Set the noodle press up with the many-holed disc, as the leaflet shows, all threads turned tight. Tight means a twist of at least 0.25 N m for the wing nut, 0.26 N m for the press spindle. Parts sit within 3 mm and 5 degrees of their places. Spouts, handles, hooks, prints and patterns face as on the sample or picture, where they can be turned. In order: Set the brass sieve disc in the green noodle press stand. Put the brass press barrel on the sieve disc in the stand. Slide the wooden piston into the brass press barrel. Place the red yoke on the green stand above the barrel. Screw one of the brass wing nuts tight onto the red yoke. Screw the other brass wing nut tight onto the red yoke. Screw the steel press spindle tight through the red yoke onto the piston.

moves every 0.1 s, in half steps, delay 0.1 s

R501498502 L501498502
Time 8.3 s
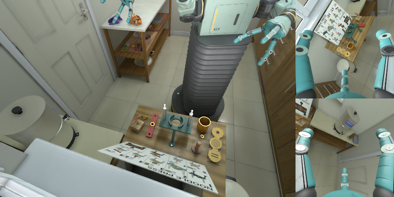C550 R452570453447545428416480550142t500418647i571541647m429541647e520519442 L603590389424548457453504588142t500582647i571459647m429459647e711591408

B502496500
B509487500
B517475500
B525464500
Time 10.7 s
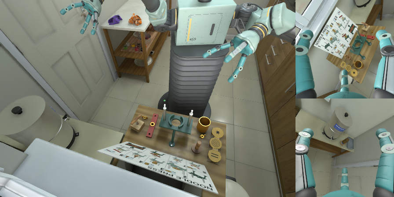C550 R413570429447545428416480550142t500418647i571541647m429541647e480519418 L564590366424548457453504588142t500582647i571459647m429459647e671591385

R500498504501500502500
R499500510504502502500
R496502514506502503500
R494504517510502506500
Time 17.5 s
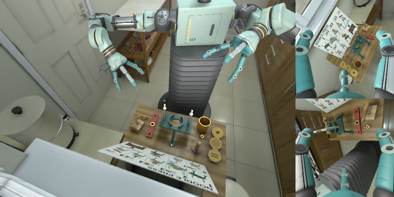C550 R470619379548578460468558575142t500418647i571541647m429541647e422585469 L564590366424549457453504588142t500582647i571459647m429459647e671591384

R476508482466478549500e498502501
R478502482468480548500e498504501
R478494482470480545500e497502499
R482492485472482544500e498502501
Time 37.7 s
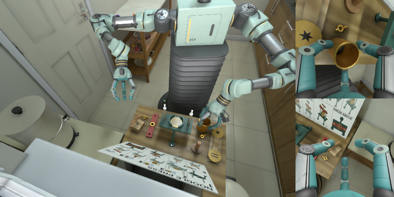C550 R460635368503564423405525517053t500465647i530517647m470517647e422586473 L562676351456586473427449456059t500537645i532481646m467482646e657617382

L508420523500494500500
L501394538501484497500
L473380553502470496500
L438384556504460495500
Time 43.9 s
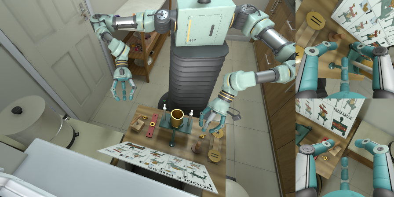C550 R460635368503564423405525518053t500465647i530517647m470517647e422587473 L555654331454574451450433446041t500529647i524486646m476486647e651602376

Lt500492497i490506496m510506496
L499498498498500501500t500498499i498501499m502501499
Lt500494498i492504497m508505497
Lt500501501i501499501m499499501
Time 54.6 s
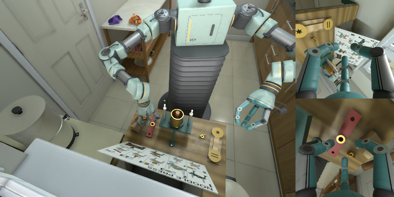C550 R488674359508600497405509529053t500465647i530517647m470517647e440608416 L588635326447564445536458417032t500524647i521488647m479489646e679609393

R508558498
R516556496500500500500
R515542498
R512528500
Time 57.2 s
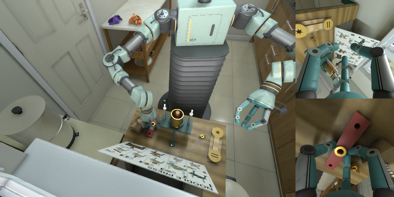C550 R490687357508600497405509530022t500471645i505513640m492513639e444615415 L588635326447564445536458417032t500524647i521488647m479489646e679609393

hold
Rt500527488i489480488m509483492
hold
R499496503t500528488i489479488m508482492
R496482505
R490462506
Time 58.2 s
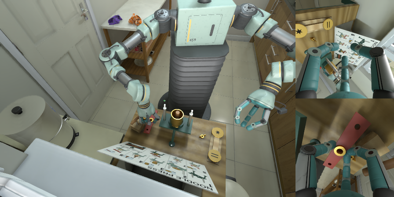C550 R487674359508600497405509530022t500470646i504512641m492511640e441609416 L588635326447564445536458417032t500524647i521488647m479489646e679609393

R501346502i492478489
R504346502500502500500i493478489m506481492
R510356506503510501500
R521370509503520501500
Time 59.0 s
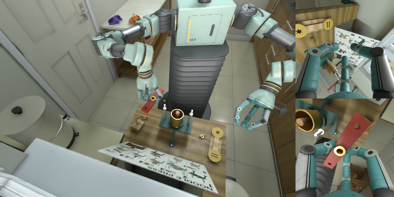C550 R495629361507600497416507554021t500469646i504511641m492511641e441585412 L588635326447564445536458417032t500524647i521488647m479489646e679609393

R589470511501594502500e558508437
R588474496500598500500
R581476477500598500500i496476490m503481492
R572476461498598501500
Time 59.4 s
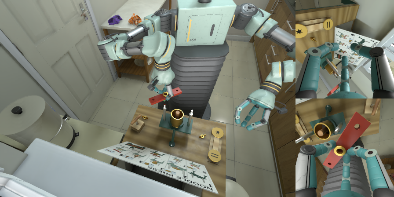C550 R511623362503600494461506592021t500469646i505511641m492511641e450585402 L588635326447564445536458417032t500524647i521488647m479489646e679609393

R565480449496594500500i497476491m502480493e573482447
R557488447496586500500e568478454
R542508457496564500500t500530485i498476491e549492469
R527522471497544499500
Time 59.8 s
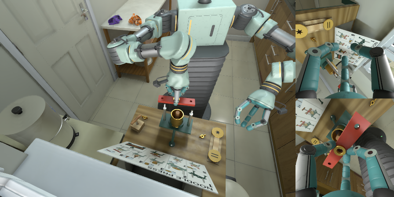C550 R522621352498600493517507598021t500469646i505511642m491511641e464583392 L588635326447564445536458417032t500524647i521488647m479489646e679610393

R512528489497522499500
Rt500531485i499476491m501480493
hold
hold
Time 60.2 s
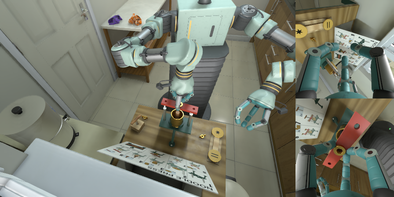C550 R525625349497600492531508595021t500469646i505511642m491510641e468584389 L588635326447564445536458417032t500524647i521488647m479489646e679610393

hold
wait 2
R497496502
hold
hold
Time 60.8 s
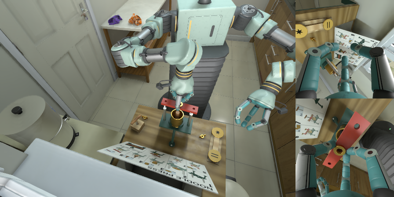C550 R525625349497600492531509595021t500469646i505511642m491510641e468585389 L588635326447564445536458417032t500524647i521488647m479489646e679610393

R499496503
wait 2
R496498505499496494500
R493500508499492491500
R493506508499494491500
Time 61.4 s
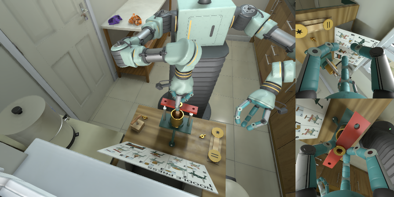C550 R524625349498600492530508595021t500469646i505510642m491510641e467585389 L588635326447564445536458417032t500524647i521488647m479489646e679610393

R496510505
R499512503t500532484i500477492m500480494
R501512502
R501516502
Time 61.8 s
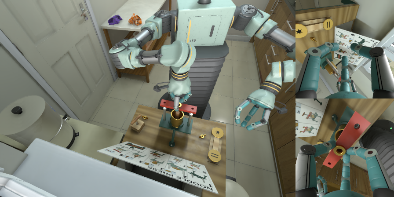C550 R524628350503600492528507596021t500469646i505510642m491510641e465588391 L588635326447564445536458417032t500524647i521488647m479489646e679610393

R499520503
R499524503
R499522503
R499516503
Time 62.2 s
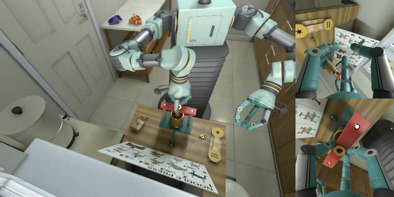C550 R524632350502600492528507596022t500469646i505511642m491510641e464591391 L588635326447564445536458417032t500524647i521488647m479489646e679610393

R499510503
hold
hold
R499500503t500525489i498484494m502487495
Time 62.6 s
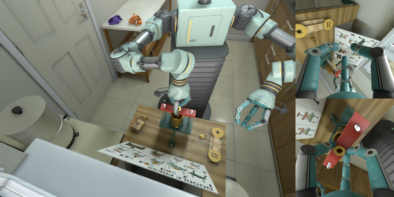C550 R524635350502600492528507596021t500469646i505511642m491510641e464593391 L588635326447564445536458417032t500524647i521488647m479489646e679610393

Rt500509498i499495499m501496499
Rt500499500i501500500m499500500
Rt500498500i502501500m498501500
Rt500497499i503501500m497501500
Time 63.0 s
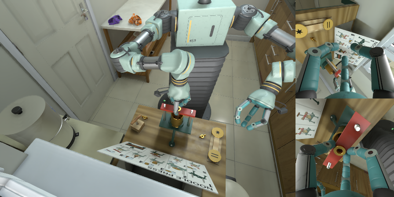C550 R524635350502600492528507596024t500467646i505512642m491511641e464593391 L588635326447564445536458417032t500524647i521488647m479489646e679610393

Rt500496500i505502501m496502501
Rt500494500i519507503m485505504
Rt500496501i522506504m484505505
Rt500500501i517504503m486504504
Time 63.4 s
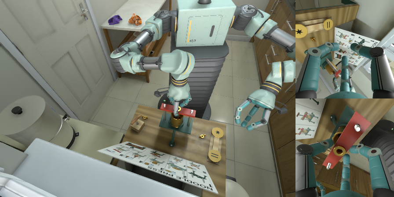C550 R524635350502600492528507596039t500462646i516516644m482514643e464593391 L588635326447564445536458417032t500524647i521488647m479489646e679610393

Rt500504500i509501502m492502502
hold
Rt500503500
hold
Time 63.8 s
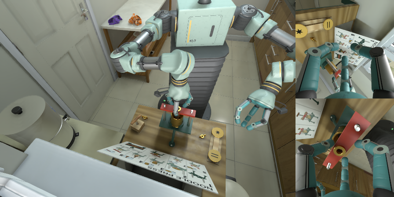C550 R524635350502600492528507596052t500465646i529518646m472517646e464593391 L588635326447564445536458417032t500524647i521488647m479489646e679610393

Rm499500500
Ri501500500
hold
R499492503
R499468503
R496440505500502500500t500501500
R480426514502514499500t500506499i494496499m506497499
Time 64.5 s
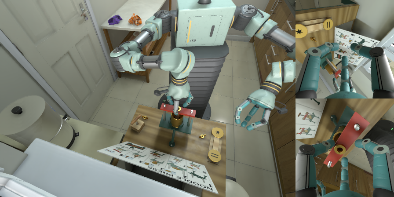C550 R524632350502600492528507596052t500466647i530518646m471517646e464592391 L588635326447564445536458417032t500524647i521488647m479489646e679610393

R456430523503530498500t500504500i498498500m502499500
R422464538505554497500t500501500i499499500m501500500
R397500550507572496500t500508498i491494497m509494497
R379532558508584498500t500503500i498499500m502499500
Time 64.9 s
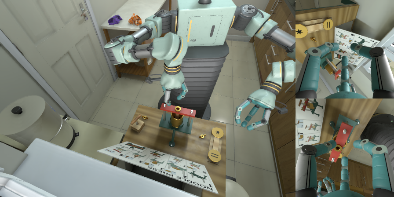C550 R514622354502600493549505587046t500469646i527516646m473516646e459585394 L588635326447564445536458417032t500524647i521488647m479489646e679610393

R376546557508586498500t500504500i497499501m502499501
R386560554509580499500t500502501i499500502m501500502e423538583
R402572549507572500500i497499501m502499501
R422586540505558501500t500505499i494496498m506496498
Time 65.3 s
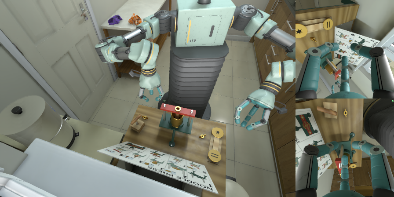C550 R492632365501600497587500550036t500475646i523513647m477513646e443592409 L588635326447564445536458417032t500524647i521488647m479489646e679610393

R439600530504546500500t500512495i485491493m515491493
R458616519503530501500t500499500i500499500m500500501
R474628515503518501500t500496502i504502502m496502502
R487640510501510502500
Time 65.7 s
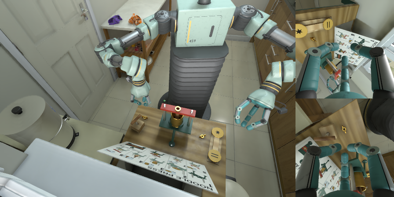C550 R481651370501600500597499524020t500480645i515509644m485509644e436603421 L588635326447564445536458417032t500524647i521488647m479489646e679610393

R496636505
R502594503
R504542502
R501506502
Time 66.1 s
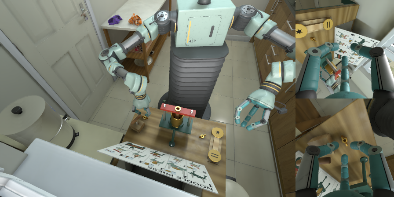C550 R480673371500600501598500521031t500476647i520511646m479512646e436615425 L588635326447564445536458417032t500524647i521488647m479489646e679610393

hold
hold
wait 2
R502496499
hold
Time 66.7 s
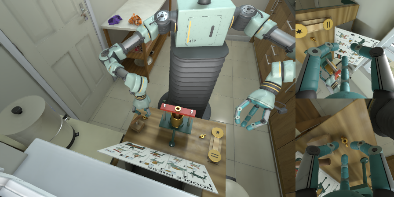C550 R480674370500600500598500521031t500476647i520512646m479512646e436615426 L588635326447564445536458417032t500524647i521488647m479489646e679610393

hold
hold
R502518503500498500500
R502540503
R502556503
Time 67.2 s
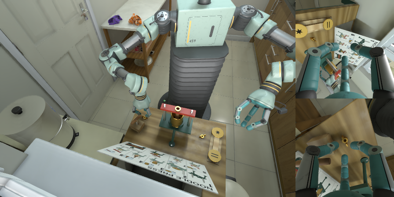C550 R480674370500600500598500522031t500476647i520512646m479512646e436616425 L588635326447564445536458417032t500524647i521488647m479489646e679610393

R502556503
R501542502
R501526502
R501512502
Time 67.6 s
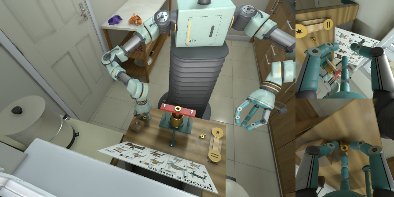C550 R480685370500600501598500522031t500476647i520512646m479512646e438621426 L588635326447564445536458417032t500524647i521488647m479489646e679610393

hold
hold
Rt500505500i497498500m503498500
Rt500512500i490494500m510495500
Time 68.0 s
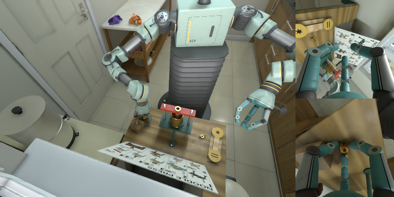C550 R480686370500600500598500522031t500476647i520512646m479512646e438622426 L588635326447564445536458417032t500524647i521488647m479489646e679610393

Rm510495500
Rt500504498i496498498m504498498
Rt500505496i492496495m507496496
Rt500506497i491495495
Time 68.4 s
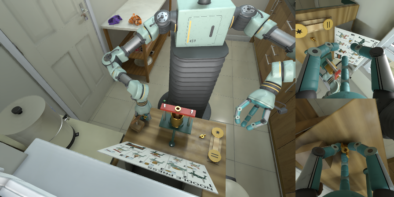C550 R480686370500600500598500522016t500484647i515508647m486508646e438622426 L588635326447564445536458417032t500524647i521488647m479489646e679610393

Rt500506498i492495496
Rt500505498
hold
hold
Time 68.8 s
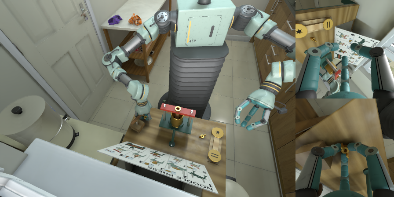C550 R480686370500600500598500522015t500486646i514508646m486507646e438622426 L588635326447564445536458417032t500524647i521488647m479489646e679610393

R501478502
R501452502498498501500
R505414501498490501500
R511386503500480500500
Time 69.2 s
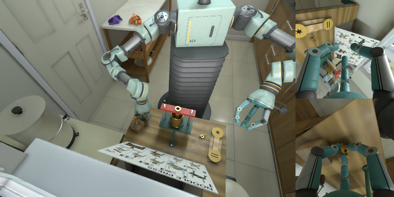C550 R480682370500600500597500523015t500486646i514508646m486507646e438620426 L588635326447564445536458417032t500524647i521488647m479489646e679610393

R519376505500462500500
R526382506500446500500
R537398509502426499500
R543410507502412499500m507498497
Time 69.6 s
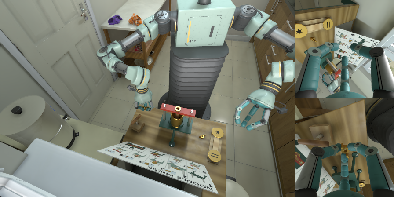C550 R484660371500600499588501547015t500486646i514508646m486507646e436609423 L588635326447564445536458417032t500524647i521488647m479489646e679610393

R550420506500400500500
R550424503500394500500
R549426497500392500500
R547424489500392500500
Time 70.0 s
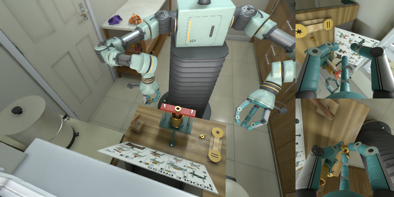C550 R493646372500600500542500591015t500486646i514508646m486508646e438598416 L588635326447564445536458417032t500524647i521488647m479489646e679610393

R544424480500392500500
R541424472500392500500
R537426460500392500500
R533426453500392500500
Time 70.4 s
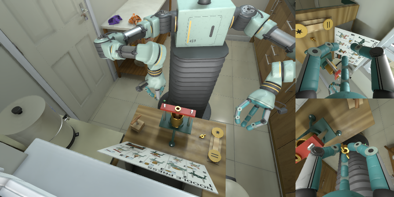C550 R501632367500600500475500597015t500486646i514508646m486508646e444586409 L588635326447564445536458417032t500524647i521488647m479489646e679610393

R530428448500394500500
R530434448500398500500
R526456453499410498500
R521482460499426498500
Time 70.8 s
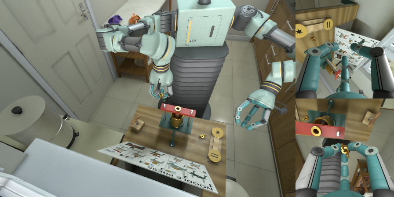C550 R507620357500600501421500561015t500486646i514508646m486508646e452573402 L588635326447564445536458417032t500524647i521488647m479489646e679610393

R513520474500448500500
R507544484498466501500
R503540494498482501500i492494496m507498497
R502520499
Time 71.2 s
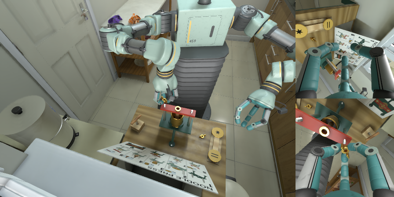C550 R509624352500600500405500533015t500486646i514508646m486508646e457572399 L588635326447564445536458417032t500524647i521488647m479489646e679610393

hold
hold
hold
hold
hold
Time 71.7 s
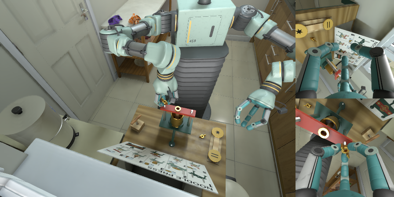C550 R509625352500600500405500531015t500486646i515508646m487508646e457573398 L588635326447564445536458417032t500524647i521488647m479489646e679610393

hold
R498498504
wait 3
R504500502502500499500
R506504503
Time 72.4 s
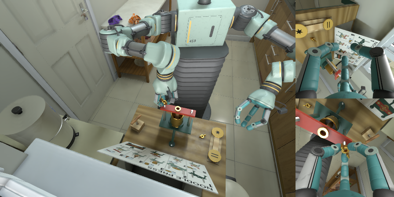C550 R509625352500600500405500531015t500486646i515508646m487508646e456573399 L588635326447564445536458417032t500524647i521488647m479489646e679610393

R506508503
R502512503
R499514503
R499514503
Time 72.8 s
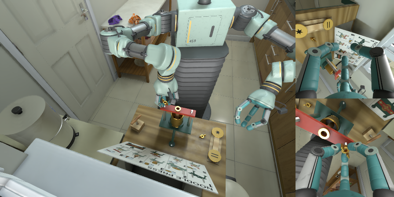C550 R510627352500600501405500531015t500486646i515508646m487508646e457575398 L588635326447564445536458417032t500524647i521488647m479489646e679610393

R499512503
R501512502
Rt500502499i493497497m503499499
Ri494497497
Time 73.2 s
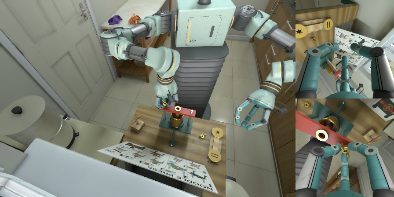C550 R510630352500600501405500531014t500486646i515507646m487508645e456576398 L588635326447564445536458417032t500524647i521488647m479489646e679610393

Ri493496497m504499499
Rt501503499i491495496m505498498
Rt501504499i490494495m506498498
Rt500503499i492496496m504498498
R500500504t500501500i498499499m501500500
R498500504t500499500i501500500m499500500
R496498505t500497500i502501500m498501500
R491494505t500496500i503502500m497502500
R490492506t500495500i504502500m496503500
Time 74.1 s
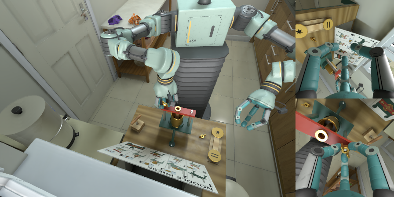C550 R509630352500600500405500531017t500484646i516508646m486508646e456576398 L588635326447564445536458417032t500524647i521488647m479489646e679610393

R489490504t500486500i510506500m488508500
R489490504t500485499m486509500
R489490501t500488500m490506501
R484494493500502500500t500497501m496502501
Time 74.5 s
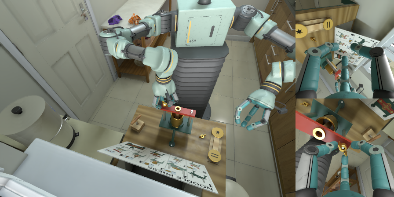C550 R508629353500600501405500531039t500471646i524513646m476514646e455576399 L588635326447564445536458417032t500524647i521488647m479489646e679610393

R477496483500504500500t500501501m500499501
R468498484500506500500i501501500m501499500
R459498493500506500500t500503499m501499500
R459498509500506500500
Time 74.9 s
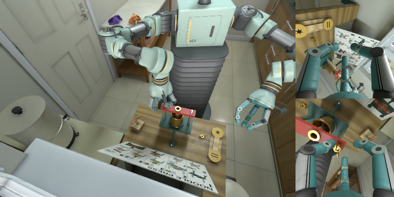C550 R504629350500600501406500533047t500467647i527515646m472516647e454575400 L588635326447564445536458417032t500524647i521488647m479489646e679610393

R464498525498506501500t500503499
R478498538498506501500t500504499
R492498546500506500500t500505499e479514516
R512498546502506499500t500506499
